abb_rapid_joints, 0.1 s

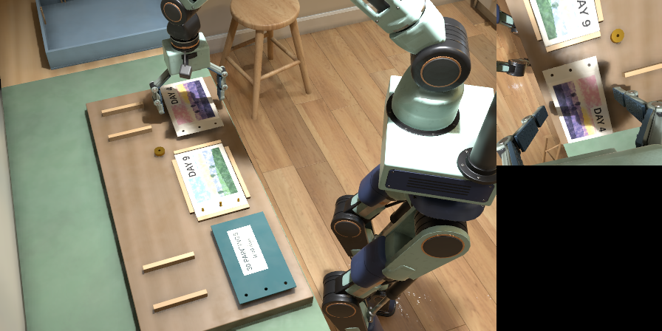R joints -2 44 -13 95 14 42 42, 555 -66 61, 0 0 -100, 86 50 0, 138. Torso joints 388. Camera 204 962 1052, 13 -65 -75, -98 -20 0
MoveAbsJ [-2.1,44.1,-12.9,95.2,13.6,42.3,42.3], vmax, fine, tool0;
g_MoveTo 138.0;
Set_torso [388.0];

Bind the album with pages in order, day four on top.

MoveAbsJ [-1.9,45.2,-12.6,95.4,13.9,41.0,42.0], vmax, fine, tool0;
